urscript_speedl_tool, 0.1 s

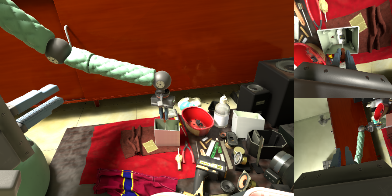R -181 150 276, 46 1 89, 0 100 0, 14. L 28 596 771, 0 100 -1, -92 0 40, 16. Camera 749, -5 52 85, 99 10 0

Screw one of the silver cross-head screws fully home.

speedl(in_tool([0.000, 0.000, 0.000, 0.00, 0.00, 0.00]), a=5) # right
rq_move(222) # right
speedl(in_tool([0.005, -0.004, 0.006, 0.01, 0.03, -2.22]), a=5) # left
rq_move(240) # left
